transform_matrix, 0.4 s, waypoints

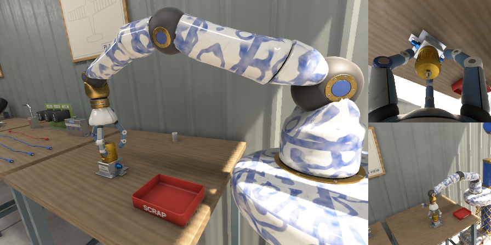R 673 64 946, -1 0 -100, -100 -7 1, 68, tips 0 -44 147, 36 20 147, -36 20 147. Base. Camera 131 444 1171, 48 -84 -25, -87 -48 -8
matrix: 0.071 -0.997 -0.006 0.673 -0.997 -0.071 0.000 0.064 0.000 0.006 -1.000 0.946; gripper: 0.068; thumb: 0.000 -0.044 0.147; index: 0.036 0.020 0.147; middle: -0.036 0.020 0.147
base: 0.000 0.000 0.000

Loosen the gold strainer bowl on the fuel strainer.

matrix: 0.071 -0.997 -0.006 0.673 -0.997 -0.071 -0.001 0.064 0.000 0.006 -1.000 0.946; gripper: 0.052; thumb: 0.000 -0.035 0.147; index: 0.028 0.016 0.147; middle: -0.029 0.017 0.147
base: 0.000 0.000 0.001
